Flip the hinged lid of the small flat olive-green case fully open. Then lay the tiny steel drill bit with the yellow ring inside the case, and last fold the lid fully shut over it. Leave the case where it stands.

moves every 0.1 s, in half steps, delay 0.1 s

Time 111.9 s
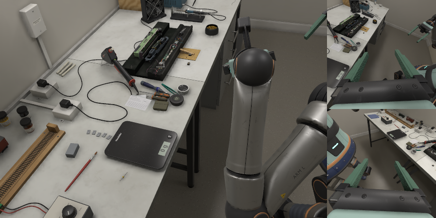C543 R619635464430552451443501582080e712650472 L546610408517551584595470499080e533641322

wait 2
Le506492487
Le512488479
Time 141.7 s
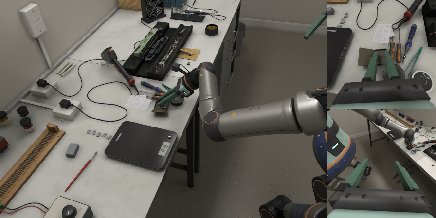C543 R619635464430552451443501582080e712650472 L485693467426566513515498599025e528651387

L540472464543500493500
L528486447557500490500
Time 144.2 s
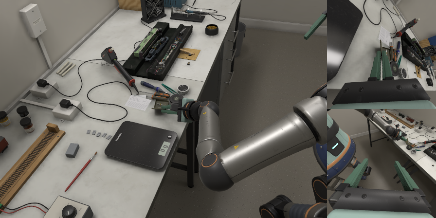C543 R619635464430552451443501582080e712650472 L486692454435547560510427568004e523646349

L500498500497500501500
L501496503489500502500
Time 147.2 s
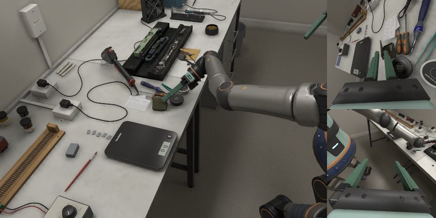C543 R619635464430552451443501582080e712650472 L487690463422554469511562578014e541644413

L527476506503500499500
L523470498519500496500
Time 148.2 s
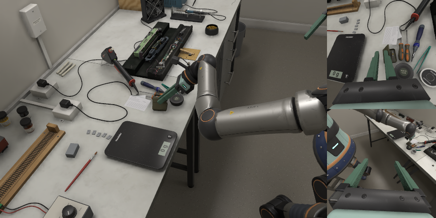C543 R619635464430552451443501582080e712650472 L483687460427568503515511598014e525647387

L497516515517500497500
L498518513510500499500
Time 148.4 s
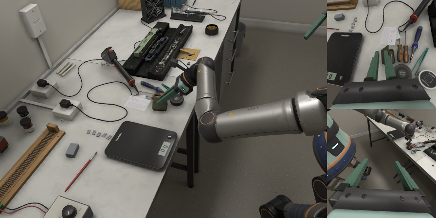C543 R619635464430552451443501582080e712650472 L482689461428568509515503599014e525648385

L501518513
L501516510
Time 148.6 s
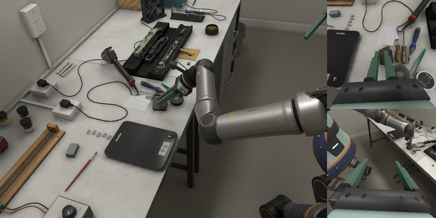C543 R619635464430552451443501582080e712650472 L482691463428568511515500599014e526649385

L502516508
L501514506
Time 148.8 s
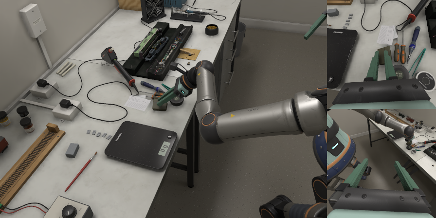C543 R619635464430552451443501582080e712650472 L482693464428568511515500599014e527649386

L501514503
L501510503
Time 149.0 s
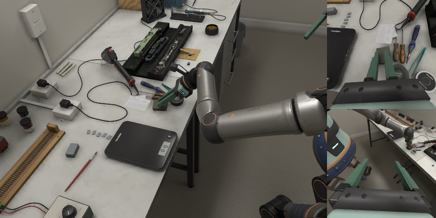C543 R619635464430552451443501582080e712650472 L482694464428568510515500599014e527650387

L502508501
L500504500
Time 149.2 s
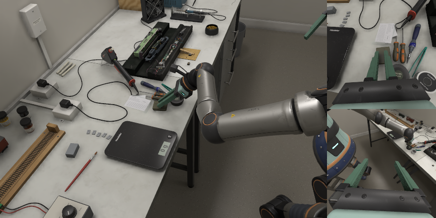C543 R619635464430552451443501582080e712650472 L482695465427568511514500599014e528650387

hold
hold
L503494499
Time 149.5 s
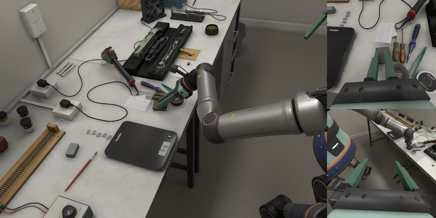C543 R619635464430552451443501582080e712650472 L482695465427568511515500599014e528650387

L507482497
L514462497
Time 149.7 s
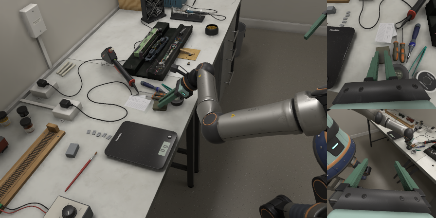C543 R619635464430552451443501582080e712650472 L483694464428568511515500599014e527650387

L527450496500500500540
L539448495500500500540
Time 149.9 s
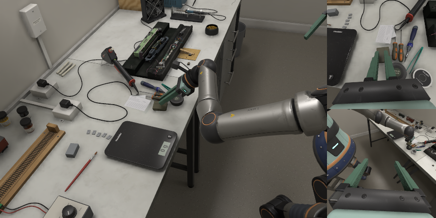C543 R619635464430552451443501582080e712650472 L486688464428568511515500599017e526648386

L548448493500500500540
L549452492500500500540
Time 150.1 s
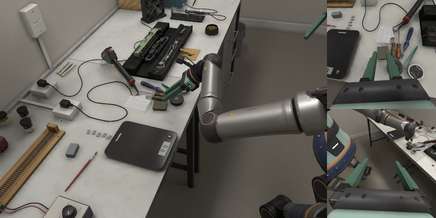C543 R619635464430552451443501582080e712650472 L491683463428568511515500599035e526648386

L546456492498500499540
L537464496498498499537
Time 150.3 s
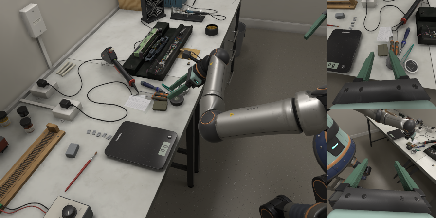C543 R619635464430552451443501582080e712650472 L495679462428568511515500599048e525647386

L526476498
L513490499
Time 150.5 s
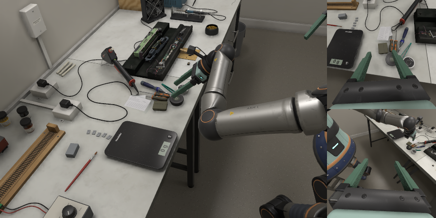C543 R619635464430552451443501582080e712650472 L499675462428568510515500599071e526647388

hold
L500500500
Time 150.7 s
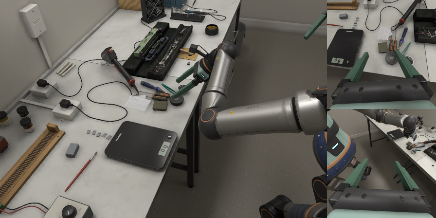C543 R619635464430552451443501582080e712650472 L500675462428568510515500599080e526647388

hold
hold
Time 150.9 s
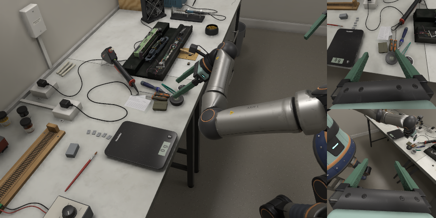C543 R619635464430552451443501582080e712650472 L500675462428568510514500599080e526647388

hold
hold
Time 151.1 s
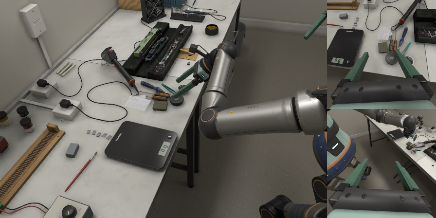C543 R619635464430552451443501582080e712650472 L500675462428568510514500599080e526647388

hold
hold
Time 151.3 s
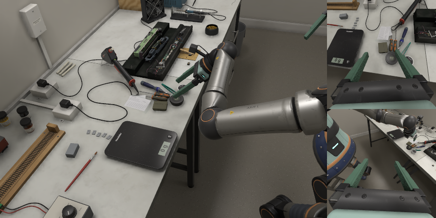C543 R619635464430552451443501582080e712650472 L500675462428568510514500599080e526647388

hold
hold
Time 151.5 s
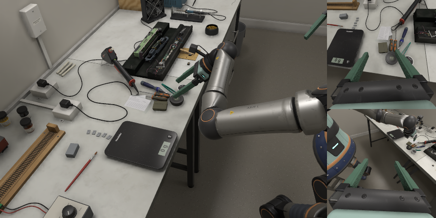C543 R619635464430552451443501582080e712650472 L500675462428568510514500599080e526647388

done
